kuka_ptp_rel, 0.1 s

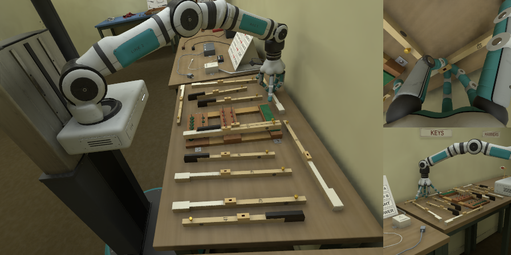R joints -27 69 47 0 64 27, 708 330 30, 0 0 -100, 100 0 0, 9, tips 0 -12 146, 111 -36 131, 6 10 146, -7 11 146, -111 -36 131. Torso joints 687. Base. Camera 426 -535 537, -12 78 -61, 98 1 -17

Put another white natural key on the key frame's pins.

PTP_REL {A1 0.00, A2 -0.99, A3 0.37, A4 0.00, A5 0.61, A6 0.00}
GRIP(16.7)
SET_thumb({thumb_x 0.0, thumb_y 2.2, thumb_z -2.2})
SET_index({index_x -1.4, index_y 0.4, index_z 1.4})
SET_middle({middle_x -0.8, middle_y -1.7, middle_z -2.3})
SET_ring({ring_x 1.1, ring_y -1.8, ring_z -2.1})
SET_little({little_x 1.4, little_y 0.4, little_z 1.4})
